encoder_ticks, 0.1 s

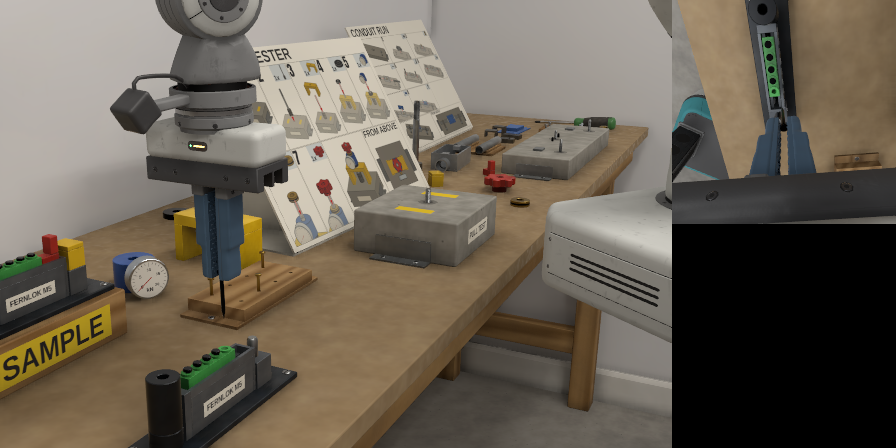R joints -89 45 79 0 57 145, 68 632 128, 0 -2 -100, 82 57 -1, 6. Torso joints 498. Camera -588 860 362, 85 -44 -28, -46 -89 0
1032,2555,2952,2045,2696,3694,6,498

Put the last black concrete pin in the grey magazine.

1013,2582,2914,2048,2705,3711,0,498
